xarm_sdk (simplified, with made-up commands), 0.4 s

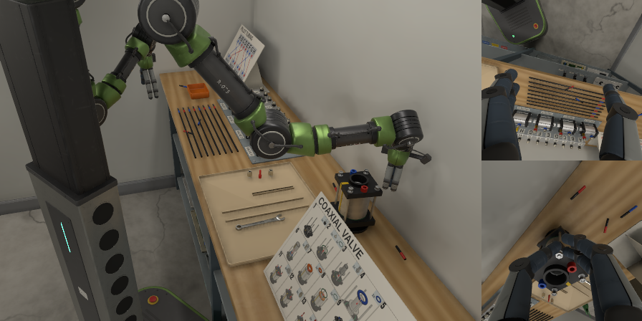R 518 -639 1059, -1 0 -100, -97 -25 1, 0, tips 0 -9 145, 12 8 146, -12 8 146. L 414 319 1136, 0 0 -100, 42 91 0, 126, tips 0 75 145, 12 -74 147, -12 -74 147. Base. Camera -518 -900 1780, 65 52 -55, 63 -78 1
right.set_servo_cartesian([517.6, -639.2, 1059.3, 179.5, 0.1, -75.4])
right.set_gripper_position(2)
right.move_thumb(0.0, -9.4, 145.0)
right.move_index(11.5, 8.2, 146.5)
right.move_middle(-11.5, 7.7, 146.3)
left.set_servo_cartesian([413.8, 319.3, 1136.0, 179.9, 0.1, 155.0])
left.set_gripper_position(850)
left.move_thumb(0.0, 75.2, 145.4)
left.move_index(11.5, -74.1, 146.5)
left.move_middle(-11.5, -74.1, 146.5)
base.move(0.0, 0.0, 0.0)

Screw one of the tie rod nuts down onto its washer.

right.set_servo_cartesian([519.8, -601.9, 1058.9, 180.3, 0.2, -37.8])
right.move_thumb(0.0, -9.7, 145.2)
right.move_index(11.5, 8.2, 146.1)
right.move_middle(-11.5, 8.1, 146.4)
left.set_servo_cartesian([414.0, 319.4, 1135.9, 180.0, 0.1, 155.0])
base.move(-0.1, -0.1, 0.0)
